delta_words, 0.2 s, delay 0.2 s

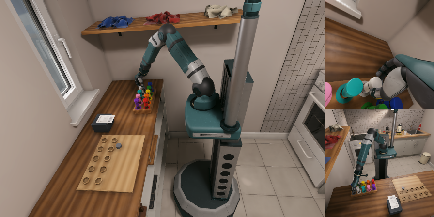R -256 746 1241, 2 100 -4, -65 4 76, 36, tips 14 21 124, 21 71 125, 4 71 126. Base. Camera 870, -6 62 78, 100 10 0

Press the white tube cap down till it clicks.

R up 3 tipaway 0 open 5t500499500i500503500m500503500 B500500500
